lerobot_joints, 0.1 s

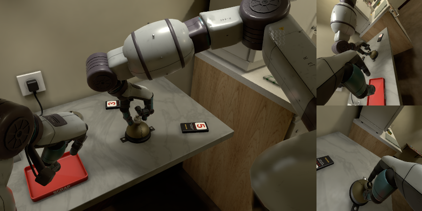R joints -28 142 54 97 96 -105 160, 741 -309 76, 1 0 -100, -35 -94 0, 18, tips 21 31 153, 23 85 155, 8 54 93. L joints 95 27 -34 119 71 -94 -17, 671 7 187, 32 -1 -95, -15 99 -6, 19, tips 21 -31 153, 22 -85 155, 9 -54 93. Torso joints 290. Camera 244 200 640, 51 -64 -58, -77 -64 2
{"right_j1.pos": -27.5, "right_j2.pos": 141.6, "right_j3.pos": 54.2, "right_j4.pos": 97.1, "right_j5.pos": 96.4, "right_j6.pos": -105.0, "right_j7.pos": 160.0, "right_grip.pos": 15, "right_thumb_x.pos": 21.5, "right_thumb_y.pos": 31.4, "right_thumb_z.pos": 153.4, "right_index_x.pos": 22.8, "right_index_y.pos": 84.7, "right_index_z.pos": 154.8, "right_middle_x.pos": 8.3, "right_middle_y.pos": 54.5, "right_middle_z.pos": 92.9, "left_j1.pos": 94.8, "left_j2.pos": 27.2, "left_j3.pos": -34.1, "left_j4.pos": 119.4, "left_j5.pos": 70.8, "left_j6.pos": -93.6, "left_j7.pos": -16.9, "left_grip.pos": 16, "left_thumb_x.pos": 21.0, "left_thumb_y.pos": -30.9, "left_thumb_z.pos": 153.2, "left_index_x.pos": 22.5, "left_index_y.pos": -85.2, "left_index_z.pos": 154.7, "left_middle_x.pos": 8.6, "left_middle_y.pos": -54.5, "left_middle_z.pos": 92.9, "t1.pos": 290.4}

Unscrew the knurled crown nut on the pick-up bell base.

{"right_j1.pos": -27.4, "right_j2.pos": 141.5, "right_j3.pos": 54.1, "right_j4.pos": 97.5, "right_j5.pos": 96.2, "right_j6.pos": -104.9, "right_j7.pos": 159.8, "right_grip.pos": 8, "right_thumb_x.pos": 21.5, "right_thumb_y.pos": 37.3, "right_thumb_z.pos": 153.4, "right_index_x.pos": 22.8, "right_index_y.pos": 79.7, "right_index_z.pos": 154.8, "right_middle_x.pos": 8.3, "right_middle_y.pos": 54.6, "right_middle_z.pos": 92.8, "left_j1.pos": 94.8, "left_j2.pos": 27.2, "left_j3.pos": -34.1, "left_j4.pos": 119.4, "left_j5.pos": 70.8, "left_j6.pos": -93.6, "left_j7.pos": -16.9, "left_grip.pos": 16, "left_thumb_x.pos": 21.1, "left_thumb_y.pos": -31.0, "left_thumb_z.pos": 153.2, "left_index_x.pos": 22.1, "left_index_y.pos": -85.0, "left_index_z.pos": 155.1, "left_middle_x.pos": 8.5, "left_middle_y.pos": -54.7, "left_middle_z.pos": 93.0, "t1.pos": 290.4}
